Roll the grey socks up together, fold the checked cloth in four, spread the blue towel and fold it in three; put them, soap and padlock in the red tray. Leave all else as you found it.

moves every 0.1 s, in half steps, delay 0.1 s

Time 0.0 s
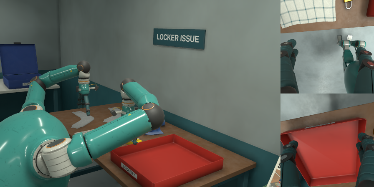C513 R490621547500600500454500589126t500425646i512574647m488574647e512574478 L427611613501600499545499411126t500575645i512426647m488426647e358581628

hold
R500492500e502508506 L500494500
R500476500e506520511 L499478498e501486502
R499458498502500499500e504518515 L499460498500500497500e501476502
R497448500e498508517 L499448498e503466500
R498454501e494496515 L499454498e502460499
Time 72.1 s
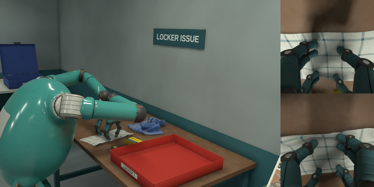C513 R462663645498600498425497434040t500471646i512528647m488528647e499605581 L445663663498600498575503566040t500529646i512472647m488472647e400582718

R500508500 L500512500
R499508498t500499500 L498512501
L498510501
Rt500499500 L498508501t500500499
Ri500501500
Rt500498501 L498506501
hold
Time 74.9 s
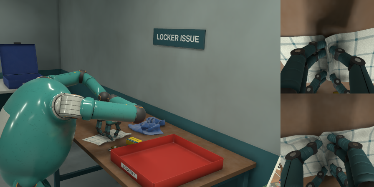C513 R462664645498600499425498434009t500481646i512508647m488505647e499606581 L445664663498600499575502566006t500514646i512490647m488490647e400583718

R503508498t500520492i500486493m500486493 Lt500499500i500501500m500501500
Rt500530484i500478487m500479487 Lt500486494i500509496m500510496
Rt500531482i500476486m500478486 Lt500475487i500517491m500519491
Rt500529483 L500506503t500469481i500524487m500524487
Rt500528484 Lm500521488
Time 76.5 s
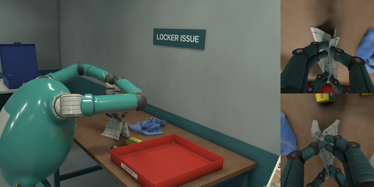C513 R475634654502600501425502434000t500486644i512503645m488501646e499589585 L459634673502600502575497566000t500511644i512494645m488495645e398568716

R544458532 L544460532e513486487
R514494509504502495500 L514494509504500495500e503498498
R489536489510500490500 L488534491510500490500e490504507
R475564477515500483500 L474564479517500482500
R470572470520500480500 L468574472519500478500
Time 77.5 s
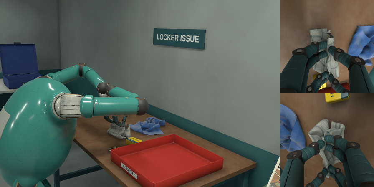C513 R474647652525595521429533437000t500486644i512502645m488500646e501595579 L458647671525594522571467562000t500511644i512494645m488495645e401572716

R449552453 L448552455e529532485
R450548455 L449548456
R452542457492500509500 L453542458492500509500
R457532460485500517500t500527485m500479487 L456534463485500517500t500472483i500521488m500520489
R473518478488500514500t500520490i500488493m500488492 L473518478490500513500t500480489i500513493m500512493
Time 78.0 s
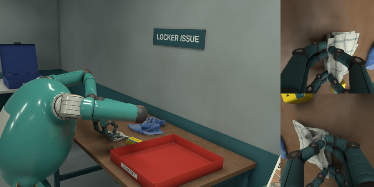C513 R460661640526594522430533437000t500486644i512502645m488500646e500605578 L444661658525594522571467562000t500511644i512494645m488495645e407581713

Rt500505498i500505499m500505498 L488506491t500497498i500498499m500497499
Rt500494502i500516502m500518501 L499500498t500509501i500487501m500487501
R502500499t500491503i500518502m500519502 Lt500512502i500486502m500486502
Rt500489503i500514502m500516502 Li500488502
Rt500495501i500506501m500506501 Lt500505501i500495501m500495501
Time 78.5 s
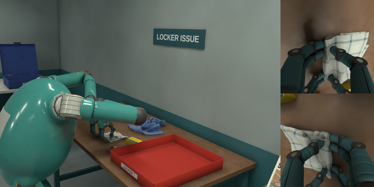C513 R457663637520597517428526436015t500483645i512515646m488514646e500607577 L440663655520596518572474564015t500517645i512485646m488485646e408584713

Rt500499500i500501500m500501500 Lt500501500i500499500
R500496500 L500496500
R500474500 L500474500498500501500
R503450500498500501500t500497500i500503500m500503500 L502450503t500503500i500496500m500496500e488458504
R520444513498502501500t500492500i500508500m500508500 L516444521498502504500t500508500i500492500m500492500e474450512
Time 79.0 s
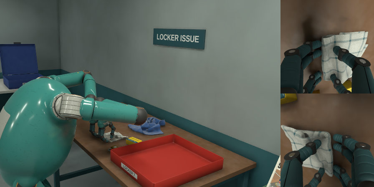C513 R457661637520597517428526436025t500478646i512520647m488520647e500606578 L441661655520597517573474564024t500521646i512480647m488480647e407582713

R542450526497504502500i500507500m500507500 L535450539498504504500e465458517
R566458540496506505500 L556456563498504504500e459472522
R583460552498506504500 L570460578498506504500e460478520
R588462556497508502500 L575462584496508505500e470482513
R591460556497508502500 L577460584498508504500
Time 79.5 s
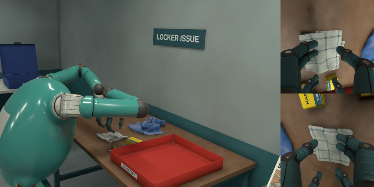C513 R470648645517598514425522438040t500471646i512528647m488528647e502596576 L452648668517597515575478562040t500529646i512472647m488472647e398572717

R589462553498506504500 L575462584498506504500
R589464553498506504500 L575462581497506502500
R590464555498508501500 L576462583497508502500
R583466552498508501500 L570466578497508502500
R553476533 L543478550
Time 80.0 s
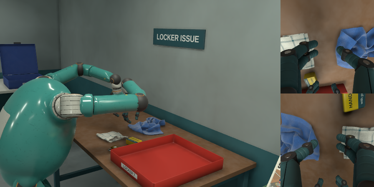C513 R494637660514598510420517443040t500471646i512528647m488528647e501589582 L472637691514598510580482557040t500529646i512472647m488472647e397571717

hold
hold
hold
hold
B500503500
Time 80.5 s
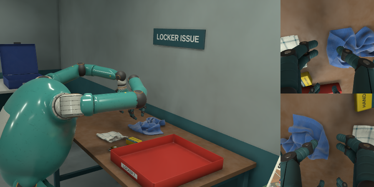C513 R501634664514599509419517444040t500471646i512528647m488528647e499587585 L478634697514599509581483556040t500529646i512472647m488472647e399571716

B501507500
B502511500
L500500503 B502516500
B503521500
B503525500
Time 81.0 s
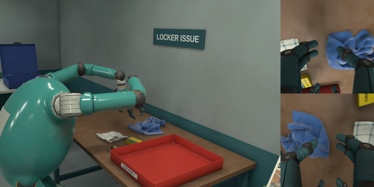C513 R499634668514599510419517444040t500471646i512528647m488528647e497587589 L476634701514599510581483556040t500529646i512472647m488472647e397571720

R500500503 B504528500
B504531500
B505533500
B505535500
B505536500
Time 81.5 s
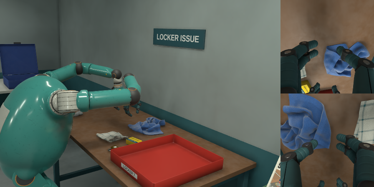C513 R492634682514599509419517445040t500471646i512528647m488528647e490587603 L469634715514599510581483556040t500529646i512472647m488472647e390571734

B505537500
B505537500
B505537500
B505535500
B505534500
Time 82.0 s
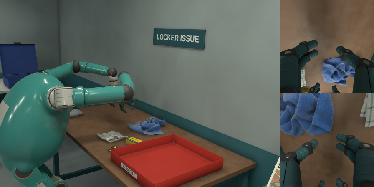C513 R483634700514599509419517444040t500471646i512528647m488528647e481587622 L459634734514599509581483556040t500529646i512472647m488472647e381571752

B504531500
B504528500
B503525500
B503521500
B502517500
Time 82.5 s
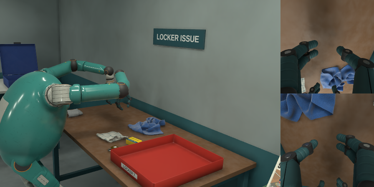C513 R475634715514599509419517444040t500471646i512528647m488528647e473587636 L452634748514599509581483556040t500529646i512472647m488472647e374571767

B502512500
B501508500
hold
hold
hold
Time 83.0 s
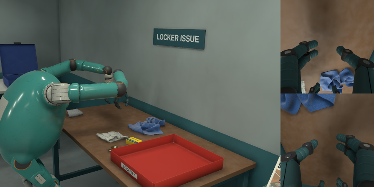C513 R473634720514599509419517444040t500471646i512528647m488528647e471587642 L449634754514599509581483556040t500529646i512472647m488472647e371571773

hold
hold
hold
R535508473504528502500 L526508472493484498500
R570516446509556505500 L551514445486468495500
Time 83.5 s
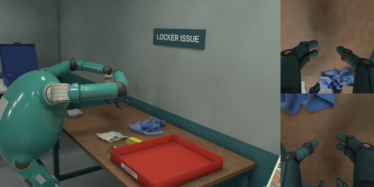C513 R473634720514599509419517444040t500471646i512528647m488528647e471587642 L449634754514599510581483556040t500529646i512472647m488472647e371571772

R586522434512566509500 L563518431484464495500
R583520437510566507500 L562516433484464495500
R581520438510566507500 L558518435485462497500
R581520438510566507500 L560516437485462497500
R583520437510566507500 L561516435483464498500
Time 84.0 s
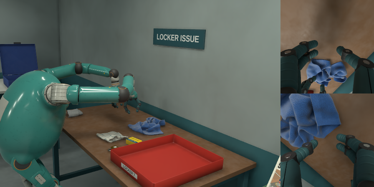C513 R493639704514598510401514500040t500471646i512528647m488528647e476592625 L465638737516599500558490581040t500529646i512472647m488472647e386576762

R581520438510566507500e506504452 L561518435483464498500
R581520438510566507500 L560518434482462499500
R580520436510566507500 L560516434482462499500
R581522435509566508500 L560518434483464501500
R583520437509566508500 L561518435483464501500
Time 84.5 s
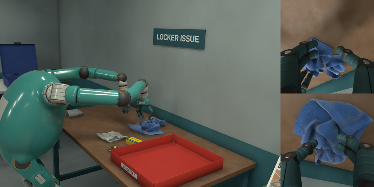C513 R515645687514598512420504559040t500471646i512528647m488528647e478595613 L481643719519598490526505596040t500529646i512472647m488472647e399582746

R576518442510564507500 L558516438483466501500
R570516446509558505500 L555514443484468502500
R548512461505540504500 L538510461490478500500
R519506485
L502500503499498498500
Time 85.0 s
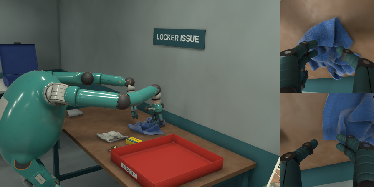C513 R534649672513598512462494592040t500471646i512528647m488528647e478597609 L496647703521596482498519598040t500529646i512472647m488472647e409588722

hold
R500500500500500500500 L501502502
R502514499500500500500 L500526503503496500500
R501534502500498500500 L495562506508492501500
R502542503500496500500 L494574505506492501500
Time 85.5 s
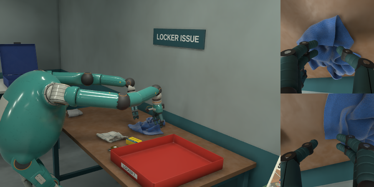C513 R535650672514598512463494592040t500471646i512528647m488528647e478597609 L496649704522596483495519598040t500529646i512472647m488472647e409589722

R503538500 L497566502503496500500
R500524500 L500540500
L500516500
hold
hold
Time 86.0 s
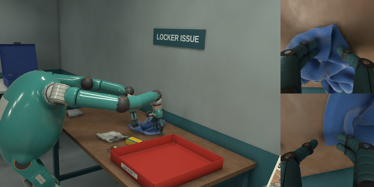C513 R535658672514598513461494592040t500471646i512528647m488528647e477601610 L495662704522597487492516598040t500529646i512472647m488472647e409596721

hold
hold
L500502497497500500500t500495500i500506500m500506500
L502502496
L501502494494502499500t500495500i500506500
L501500494494502499500t500495500i500506500m500506500
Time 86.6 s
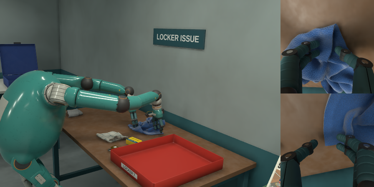C513 R535658672514598512461494592040t500471646i512528647m488528647e477601610 L496662704522596485492517598031t500525645i512476647m488477647e409596721

L502500496494500499500t500495500i500506500m500506500
L501500494493500500500t500495500i500506499
L501500494492502499500t500495500i500506499m500506499
L501502494492502499500t500496500i500506500m500506500
L501502494492502499500t500496500m500505500
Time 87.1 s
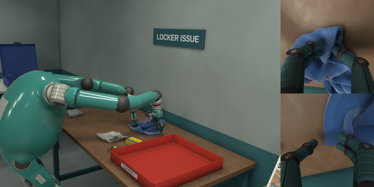C513 R535658672514598513461494592040t500471646i512528647m488528647e477601610 L496662703523595479494523597016t500517645i512484646m488484647e409597722

L501500494489502499500t500496500i500505500m500505500
L500500497486504498500t500496500i500506500m500505500
L502502499486504498500t500496500i500506500m500505500
Lt500496500i500506500m500505500
L500500497497500500500t500496500i500506499m500506499
